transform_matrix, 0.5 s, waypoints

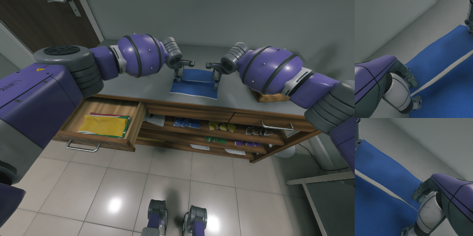R 698 -113 815, 2 0 -100, 100 0 2, 64, tips 15 6 124, 21 85 126, 4 86 125, -13 85 122. L 705 74 814, 2 0 -100, -100 5 -2, 24, tips 16 -32 122, 21 -67 124, 4 -75 124, -13 -77 122. Base. Head 8 56. Camera 176 10 1225, 55 8 -83, 14 -99 0
right matrix: 0.000 1.000 0.016 0.698 1.000 0.000 -0.002 -0.113 -0.002 0.016 -1.000 0.815; gripper: 0.064; thumb: 0.015 0.006 0.124; index: 0.021 0.085 0.126; middle: 0.004 0.086 0.125; ring: -0.013 0.085 0.122
left matrix: -0.052 -0.999 0.015 0.705 -0.999 0.052 -0.003 0.074 0.003 -0.015 -1.000 0.814; gripper: 0.024; thumb: 0.016 -0.032 0.122; index: 0.021 -0.067 0.124; middle: 0.004 -0.075 0.124; ring: -0.013 -0.077 0.122
base: 0.000 0.000 0.000
head: 0.140 0.978

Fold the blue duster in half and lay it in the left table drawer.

right matrix: 0.000 1.000 0.017 0.698 1.000 0.000 -0.003 -0.114 -0.003 0.017 -1.000 0.812; gripper: 0.049; thumb: 0.015 0.011 0.125; middle: 0.004 0.085 0.126; ring: -0.013 0.086 0.122
left matrix: -0.052 -0.998 0.017 0.706 -0.999 0.052 -0.004 0.073 0.003 -0.017 -1.000 0.812; gripper: 0.062; thumb: 0.014 -0.006 0.124; index: 0.021 -0.083 0.125; middle: 0.004 -0.085 0.126; ring: -0.013 -0.083 0.122
head: 0.139 0.976
